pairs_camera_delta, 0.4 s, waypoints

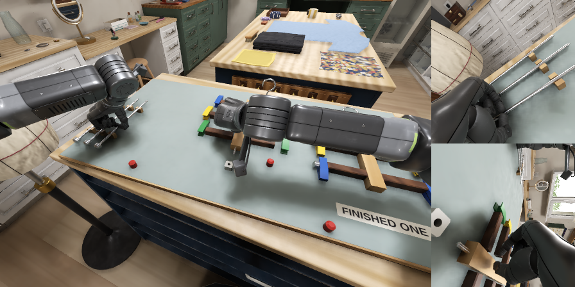R 59 -54 519, 36 5 93, -88 -33 35, 4, tips 15 33 124, 16 60 126, 6 44 74, -10 40 66, -21 39 60. L -313 -47 571, 2 70 72, 95 21 -23, 0, tips 17 -36 105, 19 -52 106, 7 -44 72, -10 -40 64, -21 -39 57. Base. Camera 391, -2 -70 -72

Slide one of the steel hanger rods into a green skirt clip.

R: position x=+0 y=+0 z=+0 grip=-1 thumb thumb_x=+0 thumb_y=+0 thumb_z=+0 index index_x=+0 index_y=+0 index_z=+0 middle middle_x=+0 middle_y=+0 middle_z=+0 ring ring_x=+0 ring_y=+0 ring_z=+1 little little_x=+0 little_y=+0 little_z=+1 | L: position x=+0 y=-6 z=-6 grip=+1 thumb thumb_x=+3 thumb_y=-18 thumb_z=-11 index index_x=+4 index_y=+15 index_z=-11 middle middle_x=+0 middle_y=+0 middle_z=-5 ring ring_x=+0 ring_y=+0 ring_z=-5 little little_x=+1 little_y=-1 little_z=-3 | base forward=+0 left=+0 turn_left=+0.0
